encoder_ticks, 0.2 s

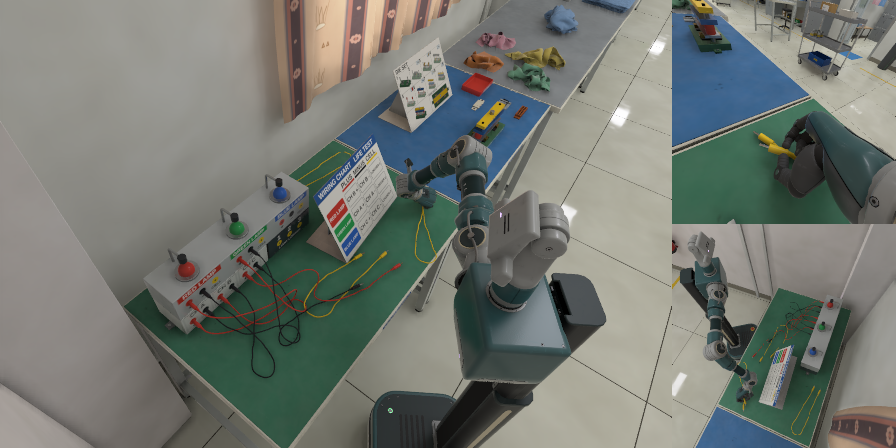R joints 60 98 -122 76 -110 60 2, 66 -749 22, 5 -44 -90, -100 -6 -2, 0, tips 18 36 106, 19 57 108, 7 44 63, -10 41 57, -22 42 51. Torso joints 749. Base. Camera 403 467 1249, 0 -65 -76, -100 -5 5
2735,3162,662,2907,798,2728,2070,0,18,36,106,19,57,108,7,44,63,-10,41,57,-22,42,51,749,0,0,2048

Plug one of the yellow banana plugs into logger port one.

2735,3174,680,2942,772,2755,2088,1,18,40,104,19,52,105,7,44,63,-10,43,56,-21,42,52,749,0,0,2048
